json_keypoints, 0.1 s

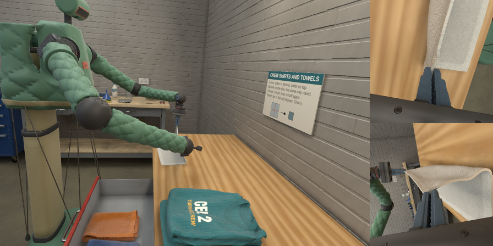R 743 -215 926, 9 94 -34, 9 -34 -93, 2. L 751 206 947, -11 -18 -98, -99 0 11, 3. Base. Camera 542 -1461 1387, 16 96 -24, 99 -14 7
{"right": {"points": [731.5, -327.7, 966.2, 741.7, -211.4, 936.3, 743.6, -219.1, 915.4]}, "left": {"points": [764.2, 226.8, 1064.4, 739.5, 205.6, 948.3, 762.1, 205.6, 945.7]}, "base": [0.0, 0.0, 0.000]}

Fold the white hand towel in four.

{"right": {"points": [766.8, -328.0, 963.8, 774.9, -211.3, 935.2, 776.1, -217.7, 916.3]}, "left": {"points": [817.1, 225.9, 1060.6, 776.5, 205.7, 949.0, 797.7, 205.7, 943.4]}}
